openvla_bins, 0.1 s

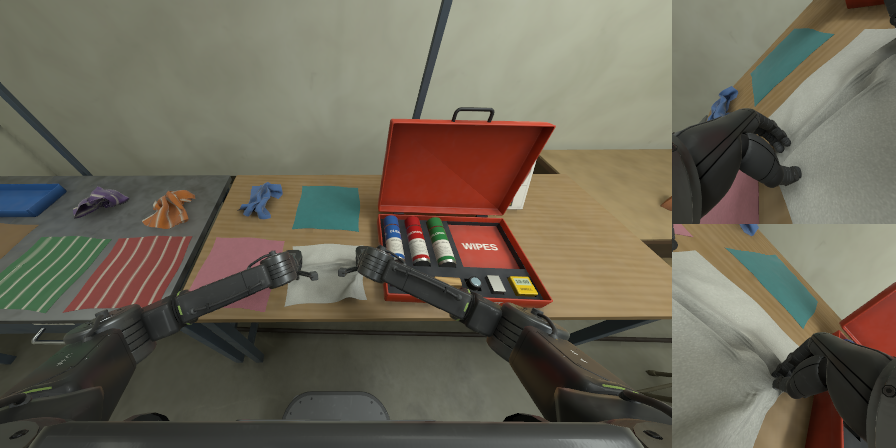R 77 137 717, 0 66 75, -2 -75 66, 0, tips 12 34 104, 19 41 105, 4 41 105, -11 38 102, -24 40 92. L -120 148 707, 0 66 75, 2 75 -66, 28, tips 12 -17 105, 17 -58 105, 4 -58 105, -11 -55 103, -23 -60 92. Base. Head 0 49. Camera 642, 0 -66 -75

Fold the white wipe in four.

128 128 128 128 128 128 0 128 128 128 128 128 128 128 128 128 128 128 128 128 128 128 128 128 128 128 128 128 30 129 127 128 128 129 128 128 129 128 128 130 128 128 129 128 128 128 128 128 128
